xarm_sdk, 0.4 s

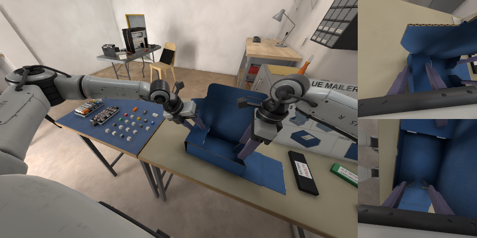R 492 -89 78, 0 7 -100, 100 -5 0, 68. L 530 109 77, 40 -43 -81, -2 -89 46, 50. Base. Camera 144 34 474, 68 29 -67, 40 -92 0
right.set_servo_cartesian([491.9, -89.4, 78.2, -179.9, -4.0, 87.3])
right.set_gripper_position(453)
left.set_servo_cartesian([530.0, 108.8, 76.9, 150.4, -21.2, 10.1])
left.set_gripper_position(334)
base.move(0.0, 0.0, 0.0)

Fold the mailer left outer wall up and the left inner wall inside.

right.set_servo_cartesian([490.7, -89.2, 58.7, -179.9, -4.0, 87.6])
right.set_gripper_position(449)
left.set_servo_cartesian([531.3, 97.8, 41.7, 176.3, -23.7, 0.1])
left.set_gripper_position(332)
